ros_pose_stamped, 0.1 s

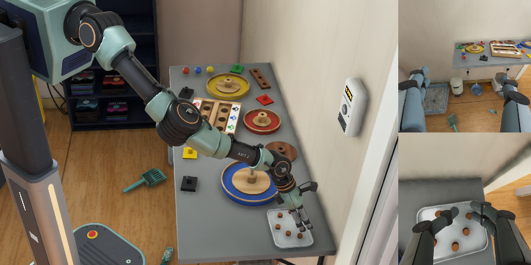R 288 -813 54, 17 -44 -88, -77 -62 17, 20, tips 0 -19 145, 12 18 146, -12 18 146. L 516 334 198, 61 -72 -34, -78 -62 -8, 126, tips 0 75 145, 12 -74 147, -12 -74 147. Base. Camera -692 -1192 1213, 60 49 -63, 63 -78 0
right_pose: {position: {x: 0.2883, y: -0.8135, z: 0.0538}, orientation: {x: 0.883, y: -0.401, z: 0.173, w: 0.173}}
right_gripper: {position: 0.0204}
right_thumb: {thumb_x: 0.0000, thumb_y: -0.0192, thumb_z: 0.1452}
right_index: {index_x: 0.0115, index_y: 0.0183, index_z: 0.1464}
right_middle: {middle_x: -0.0115, middle_y: 0.0183, middle_z: 0.1464}
left_pose: {position: {x: 0.5159, y: 0.3342, z: 0.1978}, orientation: {x: 0.727, y: -0.376, z: 0.531, w: 0.220}}
left_gripper: {position: 0.1261}
left_thumb: {thumb_x: 0.0000, thumb_y: 0.0752, thumb_z: 0.1454}
left_index: {index_x: 0.0115, index_y: -0.0741, index_z: 0.1465}
left_middle: {middle_x: -0.0115, middle_y: -0.0741, middle_z: 0.1465}
base: {forward: 0.0000, left: 0.0000, turn_left: 0.000}

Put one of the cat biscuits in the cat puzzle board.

right_pose: {position: {x: 0.2828, y: -0.8141, z: 0.0497}, orientation: {x: 0.880, y: -0.405, z: 0.176, w: 0.176}}
right_gripper: {position: 0.0209}
right_thumb: {thumb_x: 0.0000, thumb_y: -0.0195, thumb_z: 0.1453}
right_index: {index_x: 0.0115, index_y: 0.0190, index_z: 0.1468}
right_middle: {middle_x: -0.0115, middle_y: 0.0190, middle_z: 0.1468}
left_pose: {position: {x: 0.5162, y: 0.3341, z: 0.1977}, orientation: {x: 0.727, y: -0.376, z: 0.532, w: 0.220}}
base: {forward: 0.0000, left: 0.0002, turn_left: 0.000}
